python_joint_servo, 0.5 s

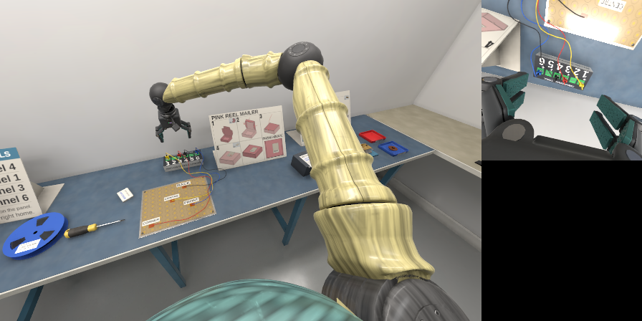R joints 115 23 59 86 100 66 -114, 897 -59 219, 28 -3 -96, 14 99 1, 112. Torso joints 674. Base. Head -25 41. Camera 126 -37 680, 68 -32 -66, -43 -90 0
arm.servo_j([2.009, 0.407, 1.037, 1.493, 1.749, 1.144, -1.993])
arm.gripper.move(0.112)
torso.move(0.674)
base.move(0.000, 0.000, 0.000)
head.move(-0.445, 0.716)

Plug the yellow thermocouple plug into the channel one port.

arm.servo_j([2.021, 0.420, 1.035, 1.513, 1.753, 1.156, -1.993])
